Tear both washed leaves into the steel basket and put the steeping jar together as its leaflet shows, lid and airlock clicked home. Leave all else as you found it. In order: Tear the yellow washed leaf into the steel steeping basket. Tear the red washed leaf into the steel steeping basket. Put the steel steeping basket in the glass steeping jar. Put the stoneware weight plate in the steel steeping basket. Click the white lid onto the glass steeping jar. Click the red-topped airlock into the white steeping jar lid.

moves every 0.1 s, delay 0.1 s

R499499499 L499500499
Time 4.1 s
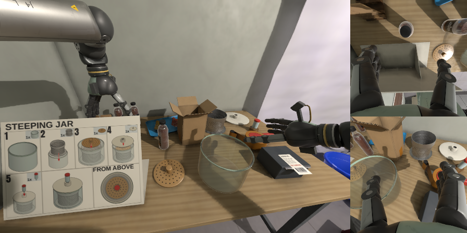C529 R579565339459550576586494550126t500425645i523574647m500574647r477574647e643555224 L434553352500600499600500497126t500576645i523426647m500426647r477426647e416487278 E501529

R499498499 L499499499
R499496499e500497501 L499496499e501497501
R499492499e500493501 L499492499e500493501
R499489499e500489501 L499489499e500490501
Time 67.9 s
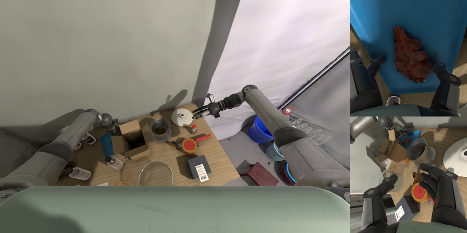C554 R530645357414549491528562573048t500466645i523532647m500532647r477532647e603597292 L391706348500600500530500405099t500560645i523398629m500442647r477398629e388604279 E500554

L499499493500513500500
L499499494500513500500
L499499494500513500500
L500499494500512500500
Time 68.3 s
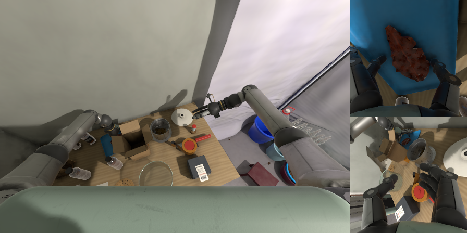C554 R530645357414549491528562573048t500466645i523532647m500532647r477532647e603597292 L390706346500600500510500401099t500560645i523398629m500442647r477398629e386603277 E500554

L500499494500509500500
L499497496500507500500
L500491498
L500485500e494493502
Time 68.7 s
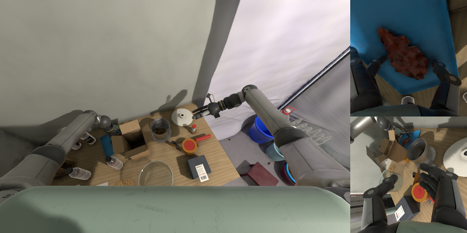C554 R530645357414549491528562573048t500466645i523532647m500532647r477532647e603596292 L390704344500600500502500400099t500560645i523398629m500442647r477398629e385602276 E500554

L500483500501498500500
L499483499501495499500
L498487498501491498500
L496490497502487497500
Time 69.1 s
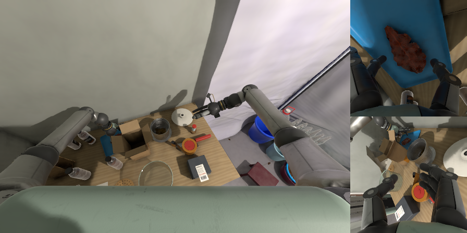C554 R530645357414549491528562573048t500466645i523532647m500532647r477532647e603596292 L389698345501600502509502400099t500560645i523398629m500442647r477398629e381600274 E500554

L497491497502485496500
L496491496502483495500
L496491497503482495500
L496491497503483495500
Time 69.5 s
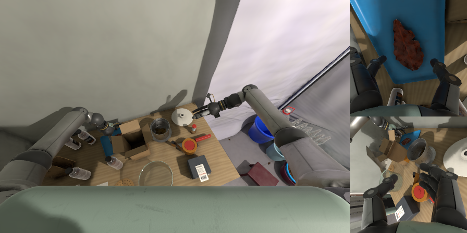C554 R530645357414549491528562573048t500466645i523532647m500532647r477532647e603596292 L388694344507600507534504406099t500560645i523398629m500442647r477398629e378600269 E500554

L496491497503483496500
L496490497503482496500
L497491496503482495500
L496491496503482495500
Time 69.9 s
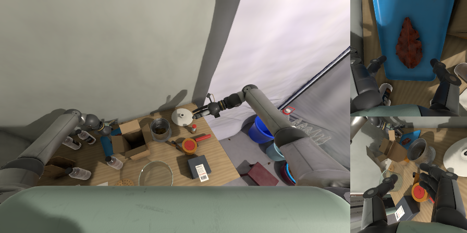C554 R530645357414549491528562573048t500466645i523532647m500532647r477532647e603596292 L386690343511598514561504421099t500560645i523398629m500442647r477398629e374600263 E500554

L496491496503483495500
L496491497503483495500
L496491497503483496500
L496491496503483496500
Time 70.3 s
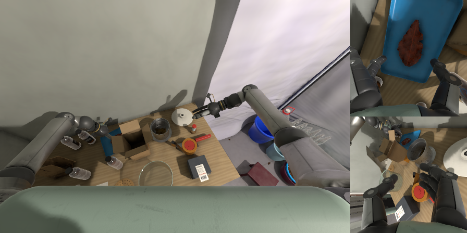C554 R530645357414549491528562573048t500466645i523532647m500532647r477532647e603596292 L384687342513597521577503437099t500560645i523398629m500442647r477398629e372600256 E500554

L497491496503483496500
L497492497502485496500
L498494498502489497500
L499496498501493498500
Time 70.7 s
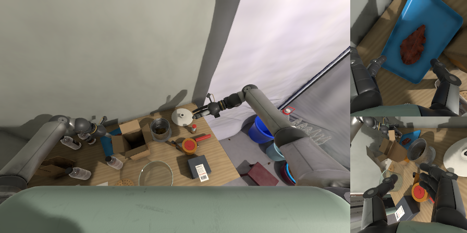C554 R530645357414549491528562573048t500466645i523532647m500532647r477532647e603596293 L383684342513595527590500457099t500560645i523398629m500442647r477398629e370600250 E500554

L500497498501496499500
hold
hold
hold
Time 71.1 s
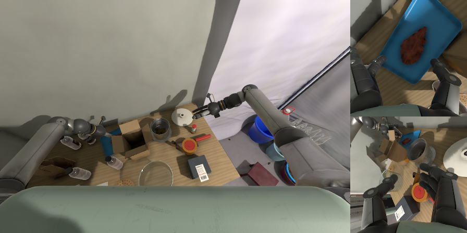C554 R530645357414549491528562573048t500466645i523532647m500532647r477532647e603596293 L383683342513595528591500459099t500560645i523398629m500442647r477398629e370600249 E500554

hold
L500499499t500502500i500504503m500497500r500504503
Lt500508501i500513510m500492501r500512510
Lt500512501i500522514m500492501r500522514
Lt500511500i500524513m500491500r500524514
Lt500507500i500517509m500491499r500518509
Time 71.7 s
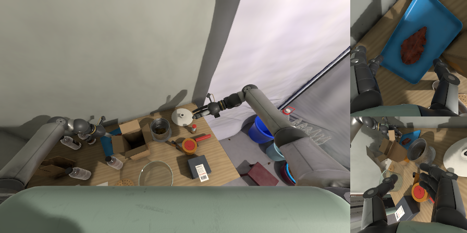C554 R530645357414549491528562573048t500466645i523532647m500532647r477532647e603596293 L382683342513595528591500459121t500571646i523421644m500432647r477420644e370600249 E500554

Lt500506499i500509504
hold
hold
L501502499498501501500t500498499i500502500m500502500r500503500
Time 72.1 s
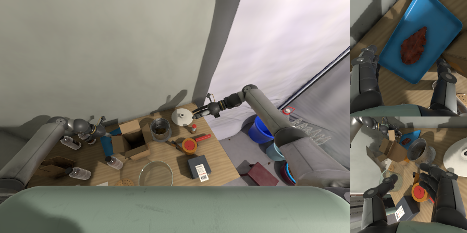C554 R530645357414550491528562573048t500466645i523532647m500532647r477532647e603596293 L382684342513595528591500458126t500576645i523426646m500426646r477426646e370600249 E500554

L502506499495503502500t500494500i500506500m500506500r500506500
L502509498494504503500t500491500i500508500m500509500r500509500
L502510498493504504500t500490500i500510500m500510500r500510500
L502511498492504504500t500490500i500510500m500505500r500505500
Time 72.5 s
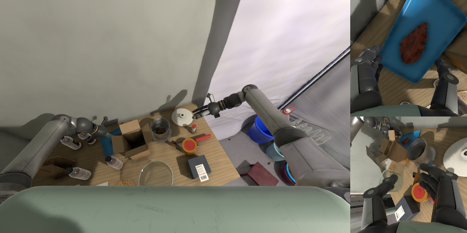C554 R530645357414550491528562573048t500466645i523532647m500532647r477532647e603596293 L383688341510598518588500453110t500565645i523436647m500437647r477437647e373601255 E500554

L502511498492504504500i500505500m500505500r500505500
L502512497492504504500t500501500i500504500m500504500r500504500
L502512497492504504500t500501500
L503512498493505504500t500499500
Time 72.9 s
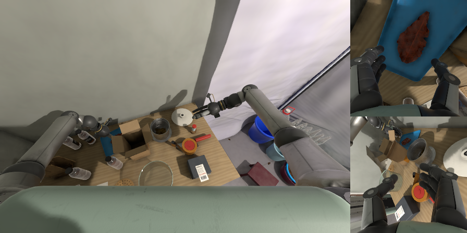C554 R530645357414550491528562573048t500466645i523532647m500532647r477532647e603596292 L383694340505600505585499448104t500563645i523441647m500441647r477441646e377602264 E500554

L502512498493504504500t500499500
L502517498495503503500t500494501i500504501m500504501r500505501
L501520499497502501500t500498499i500500499m500501500r500501500
L501520498t500496500i500502500m500502500r500502500
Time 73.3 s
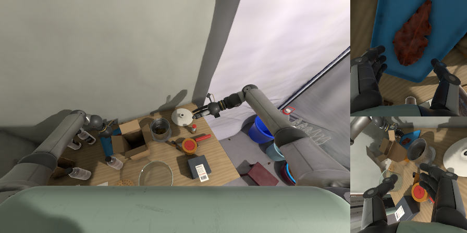C554 R530645357414549491528562573048t500466645i523532647m500532647r477532647e603596292 L383702340502600498583497444098t500559645i523443647m500443647r477443647e382604271 E500554

L501516499t500501499i500498499m500498499r500498499
L500512498i500498500m500498500r500499500
L500508499
L501505499i500499500m500499500r500499500
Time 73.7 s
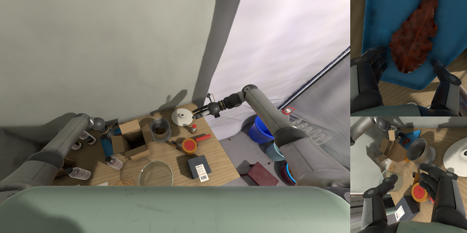C554 R529645357414549491528562573048t500466645i523532647m500532647r477532647e602597293 L383706340501600499583499445100t500560645i523441646m500442647r477442646e384605273 E500554

hold
hold
hold
L501502498
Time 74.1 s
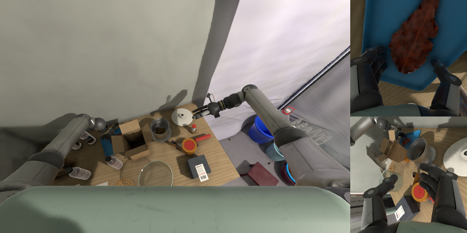C554 R529645357414549491528562573048t500466645i523532647m500532647r477532647e602596293 L383706340500600499583499445101t500560645i523441646m500442646r477442646e384605272 E500554

L501501498t500498500i500503500m500502500r500503500
L500500498t500494500i500506500m500506500r500506500
hold
Lt500496500i500506500m500506500r500507500
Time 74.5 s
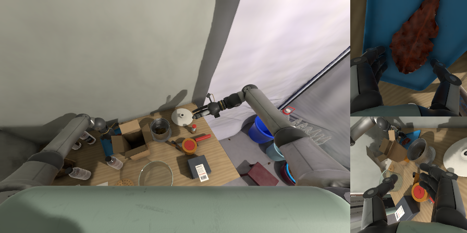C554 R530645357414549491528562573048t500466645i523532647m500532647r477532647e603596292 L383706340501600499583499445093t500556645i523445646m500445646r477445646e384605272 E500554

Li500507501m500507501r500507501
Lt500499500i500507501m500507501r500507501
Lt500498500i500506501m500506501r500507501
Lt500497500i500505500m500506500
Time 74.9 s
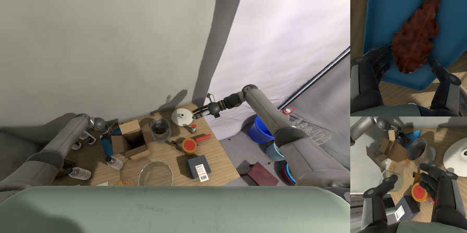C554 R530645357414549491528562573048t500466645i523532647m500532647r477532647e603596293 L383706340501600499583499445087t500554645i523450647m500450647r477450646e384605272 E500554

Lt500496500i500505500m500505500r500505500
Lt500496500i500505500m500505500r500505500
Lt500496500i500505500m500505500r500505500
Lt500496500i500505500m500505500r500506500
Lt500496500i500505500m500505500r500506500
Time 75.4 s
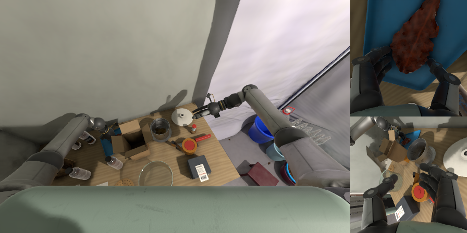C554 R530645357414549491528562573048t500466645i523532647m500532647r477532647e603596292 L383706340501600499583499444078t500551645i523454646m500455646r477454646e384605272 E500554

Lt500501500i500500501m500505500
Lm500505500r500505500
Lm500505500r500505500
Lm500505500r500505500
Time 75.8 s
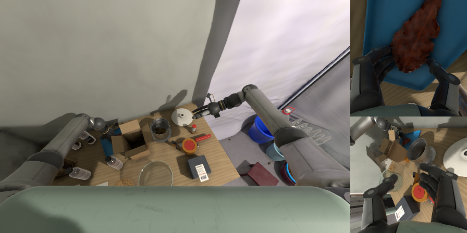C554 R530645357414549491528562573048t500466645i523532647m500532647r477532647e603596293 L383706340501600499583498444074t500551645i523454647m500459646r477460646e384605272 E500554

Lm500499500r500505500
Lm500499500r500505500
Lr500505500
Lr500505500
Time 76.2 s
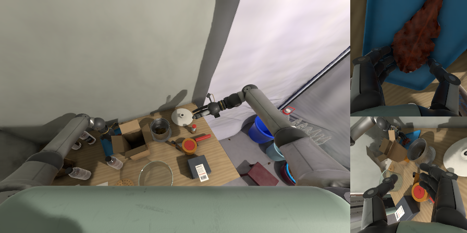C554 R530645357414549491528562573048t500466645i523532647m500532647r477532647e603596293 L383706340501600499583498444075t500552645i523454647m500459646r477465646e384605272 E500554

Lr500505500
Lr500505500
Lr500504500
Lt500497500r500499500
Lt500490500i500503500m500503500r500502500
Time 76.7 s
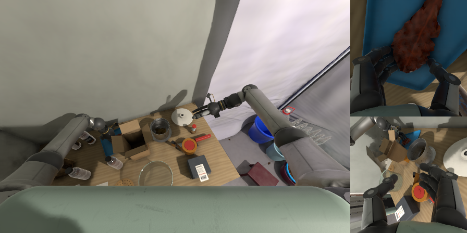C554 R529645357414549491528562573048t500466645i523532647m500532647r477532647e603596293 L383706340501600499583499444075t500552645i523454647m500459646r477469646e384605272 E500554

Lt500483500i500507500m500507500r500505500
Lt500480499i500510500m500510500r500509499
Lm500510499r500510498
Li500510500m500512499r500511498
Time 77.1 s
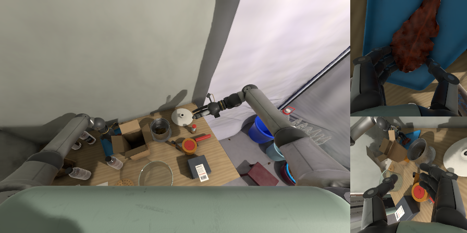C554 R530645357414549491528562573048t500466645i523532647m500532647r477532647e603596293 L383706340501600499583498444070t500548645i523455647m500460647r477469647e384605272 E500554

hold
Lm500511499
hold
R500500499 L502500498
R497503499 L502494497
R494507499e496498505 L501485498
R490513498e496497507 L500476500500501500500
